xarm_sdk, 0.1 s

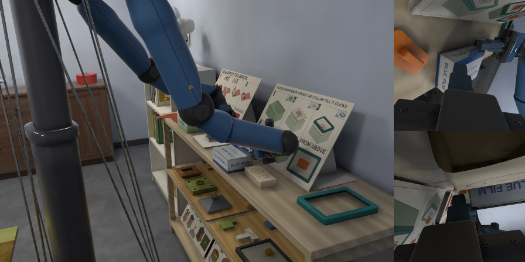R 525 -132 47, 22 85 -48, -97 25 0, 0. L 545 11 82, -19 -77 -61, -15 -59 79, 0. Base. Camera -301 -987 520, 53 79 -30, 82 -57 -4
right.set_servo_cartesian([524.9, -131.5, 47.1, -179.7, 61.1, -104.1])
right.set_gripper_position(0)
left.set_servo_cartesian([544.5, 11.0, 81.7, 127.7, -0.1, -14.2])
left.set_gripper_position(0)
base.move(0.0, 0.0, 0.0)

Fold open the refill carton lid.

right.set_servo_cartesian([531.0, -111.0, 34.7, -179.6, 61.0, -104.0])
right.set_gripper_position(10)
left.set_servo_cartesian([544.3, 9.0, 74.7, 127.8, -0.1, -14.2])
left.set_gripper_position(3)
